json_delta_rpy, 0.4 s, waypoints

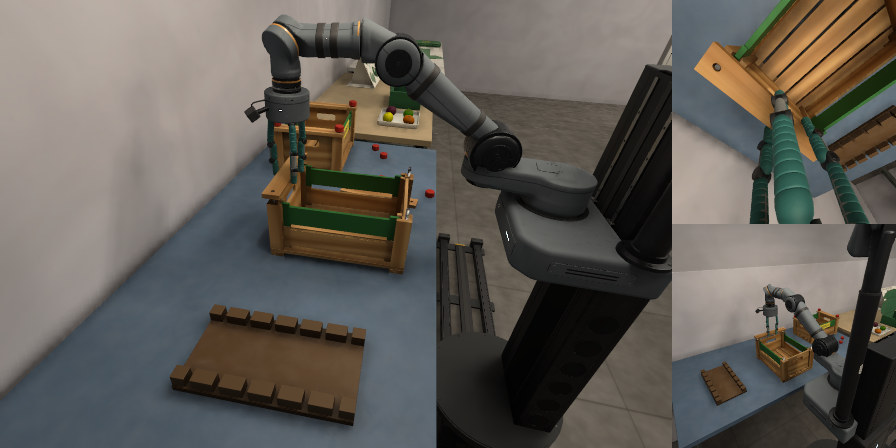R 681 27 962, 1 0 -100, -100 -4 -1, 59. Base. Camera 398 798 1361, 17 -81 -56, -97 -22 3

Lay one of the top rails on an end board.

{"arm": {"position": {"x": 0.0, "y": 0.2, "z": -3.7}, "rotation": {"roll": 0.0, "pitch": -0.1, "yaw": 0.0}, "grip": 0.39}}
